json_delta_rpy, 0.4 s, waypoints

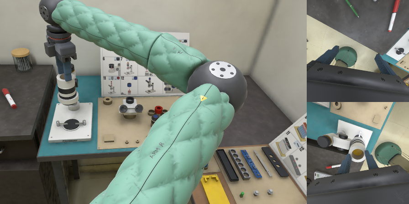R 814 -81 245, 2 1 -100, -72 -69 -2, 42. L 671 239 255, 0 0 -100, 50 -87 0, 110. Camera 117 -381 680, 81 0 -59, 7 -99 10

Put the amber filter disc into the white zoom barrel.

{"right": {"position": {"x": 3.0, "y": -5.2, "z": 17.2}, "rotation": {"roll": -0.1, "pitch": 0.1, "yaw": 1.5}}, "left": {"position": {"x": -0.1, "y": 0.2, "z": 0.0}}}
